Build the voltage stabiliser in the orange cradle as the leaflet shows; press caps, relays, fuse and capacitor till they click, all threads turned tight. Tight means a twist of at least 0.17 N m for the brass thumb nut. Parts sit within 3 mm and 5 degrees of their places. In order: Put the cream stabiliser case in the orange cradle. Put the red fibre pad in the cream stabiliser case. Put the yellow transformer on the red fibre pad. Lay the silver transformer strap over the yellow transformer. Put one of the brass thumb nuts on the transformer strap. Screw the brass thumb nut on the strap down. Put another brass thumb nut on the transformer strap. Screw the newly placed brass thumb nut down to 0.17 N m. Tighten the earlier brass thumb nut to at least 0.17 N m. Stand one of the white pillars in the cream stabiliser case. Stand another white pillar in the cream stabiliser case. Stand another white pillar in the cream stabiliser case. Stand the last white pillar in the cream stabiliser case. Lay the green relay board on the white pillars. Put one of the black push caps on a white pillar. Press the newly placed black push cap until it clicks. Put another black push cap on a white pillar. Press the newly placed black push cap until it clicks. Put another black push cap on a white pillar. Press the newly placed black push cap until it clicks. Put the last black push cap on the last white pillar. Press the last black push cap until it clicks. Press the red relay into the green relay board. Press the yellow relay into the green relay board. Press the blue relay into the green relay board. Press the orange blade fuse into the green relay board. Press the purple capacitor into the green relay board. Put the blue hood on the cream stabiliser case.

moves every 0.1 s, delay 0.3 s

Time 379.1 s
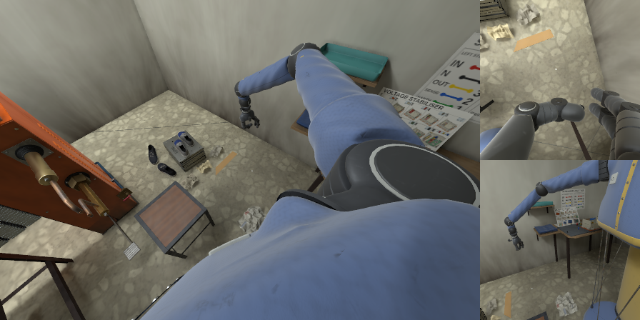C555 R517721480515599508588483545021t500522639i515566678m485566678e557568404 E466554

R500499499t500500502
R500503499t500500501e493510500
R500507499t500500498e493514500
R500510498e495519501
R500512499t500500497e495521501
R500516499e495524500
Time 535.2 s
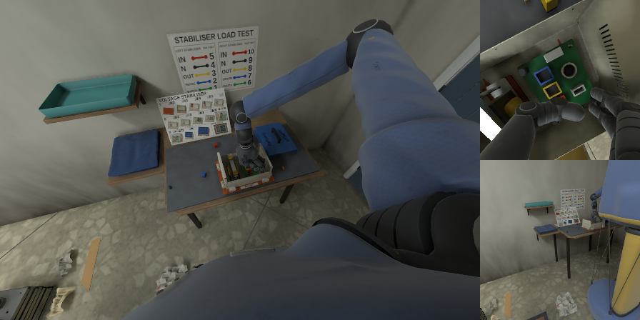C553 R512687376513599496596486476021t500522640i515565678m485566678e590544386 E483553

R500500499
hold
R499500498
R499499498
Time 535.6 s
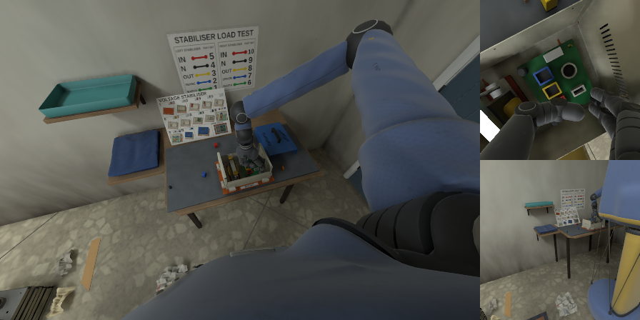C553 R512687376513599496596486476021t500522640i515565678m485566678e590544386 E483553

R501497499
hold
hold
R500497497
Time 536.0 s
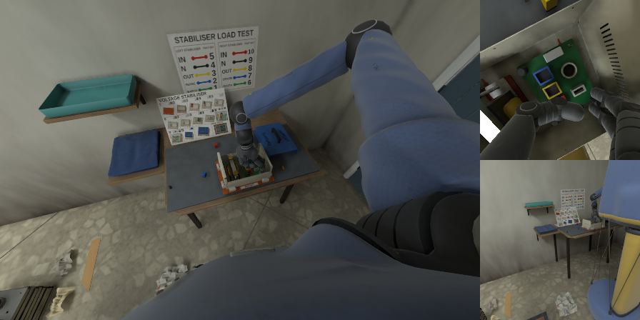C553 R513687375514599496596486476021t500522640i515565678m485566678e590544386 E483553

hold
hold
R499500499
hold
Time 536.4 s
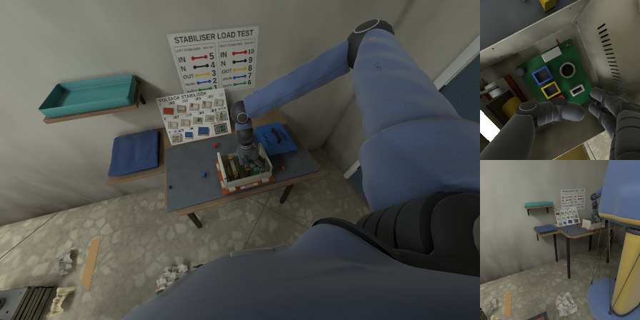C553 R513687375513599496596486476021t500522640i515565678m485566678e591544385 E483553

R500500499
hold
R500500498
hold
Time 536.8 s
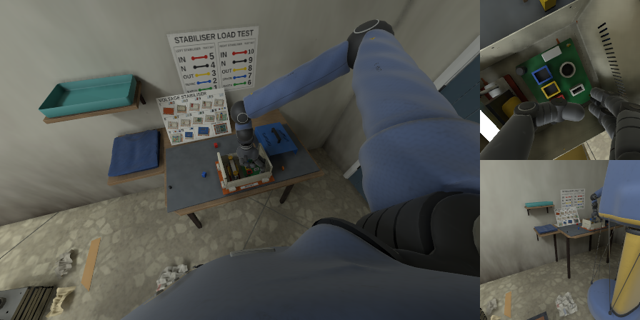C553 R513687375513599496596486476021t500522640i515565678m485566678e591544385 E483553

R499500499
R500500499
R500500498
R500500498
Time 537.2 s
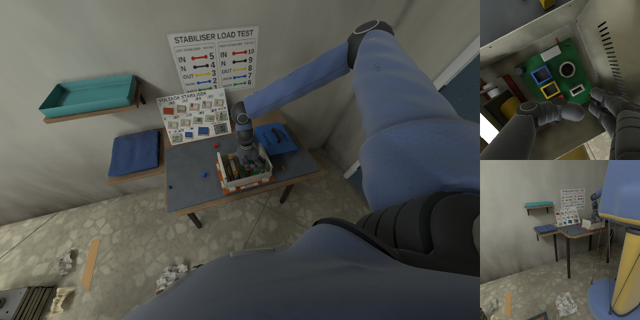C553 R513687375513599496596486476021t500522640i515565678m485566678e591544385 E483553

hold
R500500499
hold
R500501498
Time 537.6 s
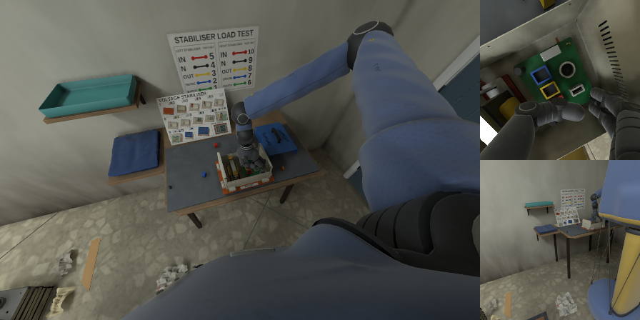C553 R513688375513599496596486476021t500522640i515565678m485566678e591545385 E483553

hold
hold
R499500499
R499501499500499500500
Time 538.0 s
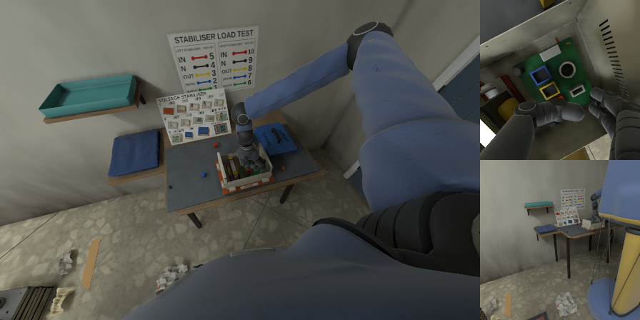C553 R514689375513599496596486476021t500522640i515565678m485566678e591545385 E483553

hold
R500500498
hold
R500500499
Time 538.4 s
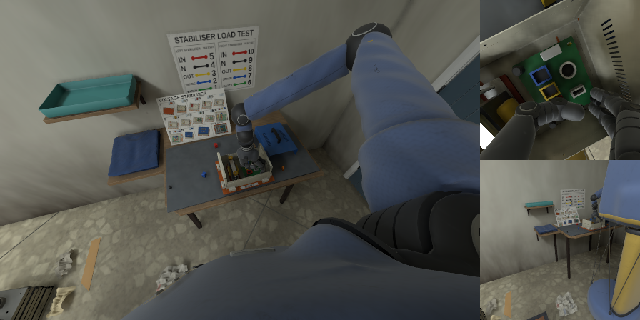C553 R513689375513599496596486477021t500522640i515565678m485566678e591546386 E483553

R500500499
R500500499500499500500
R500500499
R499501499
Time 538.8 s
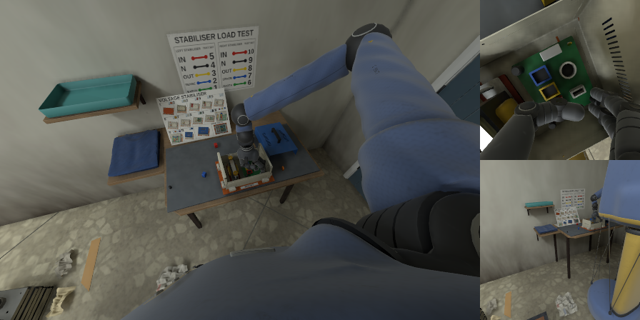C553 R514690375513599496596486477021t500522640i515565678m485566678e591546386 E483553

R499501499500500499500
R500501499500501498500
R499500499500501498500
R499499499500501498500
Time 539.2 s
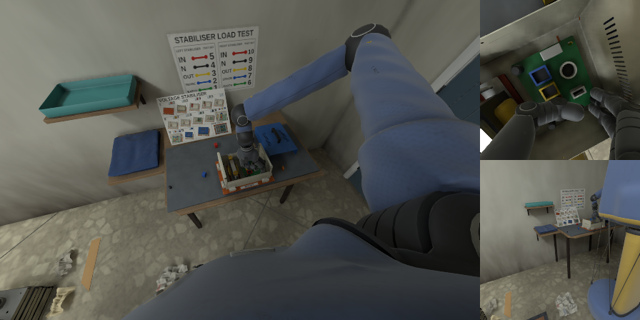C553 R514690375514599496596485478021t500522640i515565678m485566678e591546386 E483553

R499499499499500498500
R499499499499500498500
R500499499
R500500499
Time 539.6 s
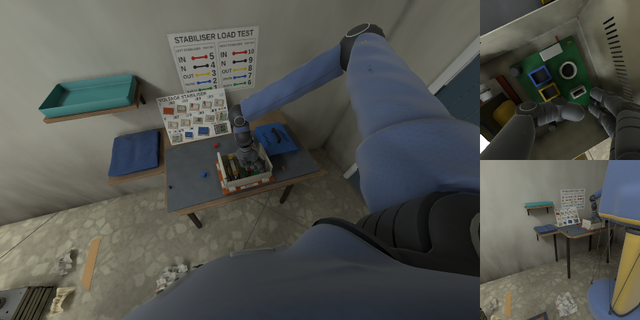C553 R514690375517598495596482477020t500522640i515565678m485566678e587546386 E483553

hold
R499500498
hold
R500501499
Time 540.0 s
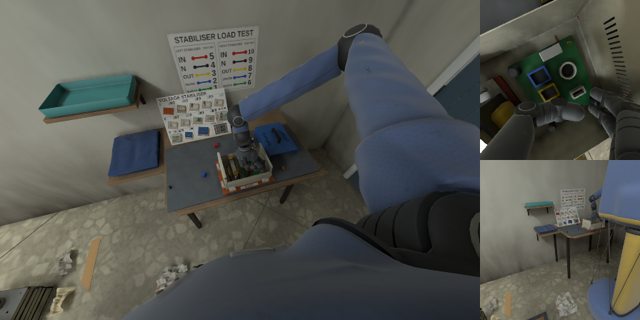C553 R514691375519598494595480477020t500522640i515564678m485566678e586547387 E483553

R500501499500499499500
hold
R499499499499499498500
R499499499499500497500
